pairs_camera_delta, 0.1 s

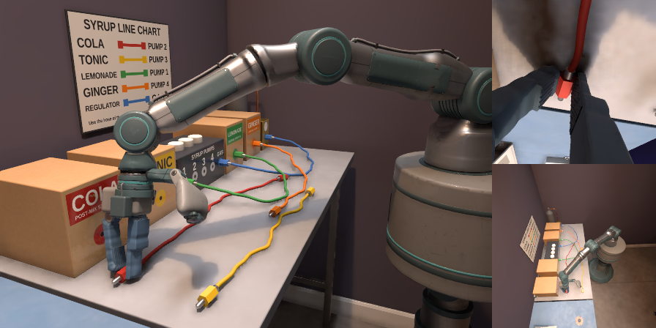R -207 192 649, -4 100 -4, 92 2 -39, 20. Base. Camera 382, 0 -96 -28

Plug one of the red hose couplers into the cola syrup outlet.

position x=+0 y=-4 z=-1 rotation rx=+0.0 ry=+0.0 rz=+0.1 grip=-20 | base forward=+0 left=+0 turn_left=+0.0
